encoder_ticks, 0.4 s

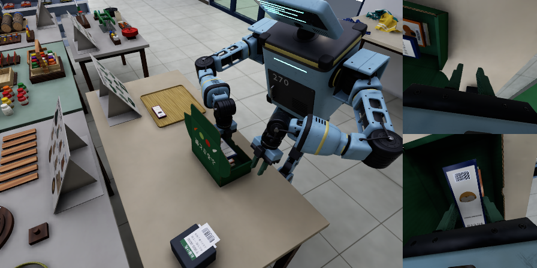R joints 100 14 -88 85 78 -88 -11, 503 -23 111, 0 0 -100, -99 15 0, 54. L joints 100 45 -82 109 70 -84 56, 521 195 163, 25 -4 -97, 14 99 0, 30. Torso joints 445. Base. Camera 1051 527 888, -45 -58 -68, -79 62 -1
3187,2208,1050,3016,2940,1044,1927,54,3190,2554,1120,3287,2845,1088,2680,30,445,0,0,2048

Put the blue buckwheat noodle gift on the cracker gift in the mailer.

3142,2197,1014,2976,2905,1100,1910,44,3187,2554,1118,3285,2843,1090,2680,30,447,0,0,2048
